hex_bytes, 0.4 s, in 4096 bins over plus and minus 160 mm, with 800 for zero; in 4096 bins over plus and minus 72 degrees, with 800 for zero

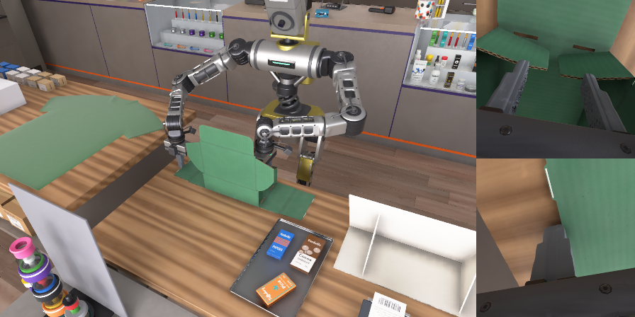R -286 877 1193, 0 100 1, 86 1 -51, 0. L 62 806 1002, -1 100 -1, -50 -1 -86, 56. Base. Camera 892, -3 58 81, 100 4 0

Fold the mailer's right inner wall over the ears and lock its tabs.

7FB858687800800800FFF8008008008008008007A7800800800
